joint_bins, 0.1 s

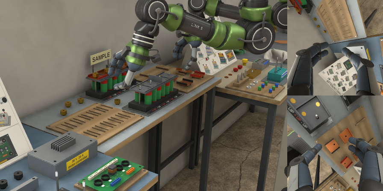R joints -17 -12 111 26 -103 52, 402 -86 975, 38 3 -92, 77 -56 30, 68, tips 0 -43 146, 12 42 147, -12 42 147. L joints 48 -11 123 -6 -93 -83, 380 462 1062, 63 -11 -77, -57 60 -56, 34, tips 0 26 146, 12 -25 147, -12 -25 147. Torso joints 816. Base. Camera -234 1439 1463, 44 -82 -37, -88 -48 2

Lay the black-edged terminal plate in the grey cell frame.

131 129 125 134 135 146 129 128 131 128 128 126 128 128 126 128 128 128 128 128 128 128 68 128 128 128 128 128 128 128 128 128 128 128 128 128
